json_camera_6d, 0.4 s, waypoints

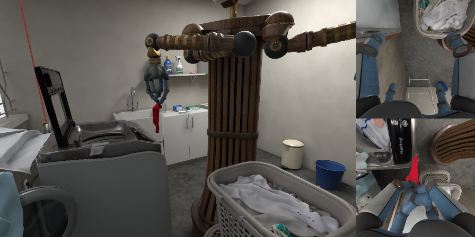R -105 -94 960, 5 97 22, 94 3 -35, 0, tips 0 -3 173, -16 0 150, 1 16 181, 25 0 113. L 643 -124 513, 4 97 22, -94 -4 35, 195, tips 0 110 179, 110 0 179, 0 -110 179, -110 0 179. Camera 1328, -4 -97 -22
{"right": {"position": [-0.105, -0.094, 0.960], "rotation": [0.350, -0.224, 0.910, 0.936, 0.031, -0.352], "gripper": 0.000, "thumb": [0.000, -0.003, 0.173], "index": [-0.016, 0.000, 0.150], "middle": [0.001, 0.016, 0.181], "ring": [0.025, 0.000, 0.113]}, "left": {"position": [0.643, -0.124, 0.513], "rotation": [-0.345, 0.222, -0.912, -0.938, -0.040, 0.345], "gripper": 0.195, "thumb": [0.000, 0.110, 0.179], "index": [0.110, 0.000, 0.179], "middle": [0.000, -0.110, 0.179], "ring": [-0.110, 0.000, 0.179]}}

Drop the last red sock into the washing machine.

{"right": {"position": [-0.240, -0.104, 1.013], "rotation": [0.353, -0.224, 0.909, 0.935, 0.042, -0.353], "gripper": 0.000, "thumb": [0.000, -0.001, 0.172], "index": [-0.019, 0.000, 0.146], "middle": [0.000, 0.003, 0.174], "ring": [0.025, 0.000, 0.113]}, "left": {"position": [0.643, -0.124, 0.513], "rotation": [-0.345, 0.222, -0.912, -0.938, -0.039, 0.346], "gripper": 0.195, "thumb": [0.000, 0.110, 0.179], "index": [0.110, 0.000, 0.179], "middle": [0.000, -0.110, 0.179], "ring": [-0.110, 0.000, 0.179]}}
